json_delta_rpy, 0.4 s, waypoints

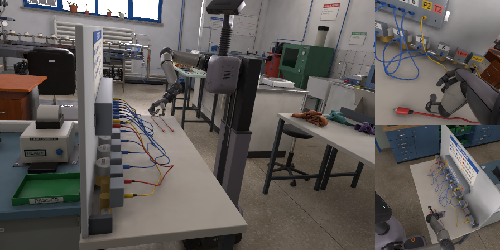R 442 125 918, 11 51 -85, 98 -21 0, 12, tips 14 22 90, 14 57 92, 6 36 62, -8 34 55. Base. Camera 679 1472 1352, -28 -90 -32, -96 26 10

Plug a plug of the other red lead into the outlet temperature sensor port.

{"arm": {"position": {"x": -26.3, "y": 26.1, "z": -25.8}, "rotation": {"roll": 0.7, "pitch": 0.1, "yaw": 21.3}, "grip": 0.16, "thumb": {"thumb_x": 0.1, "thumb_y": 0.2, "thumb_z": -0.3}, "index": {"index_x": -0.1, "index_y": 0.6, "index_z": 0.1}, "middle": {"middle_x": 0.0, "middle_y": 0.0, "middle_z": 0.1}, "ring": {"ring_x": 0.0, "ring_y": 0.2, "ring_z": -0.6}}}
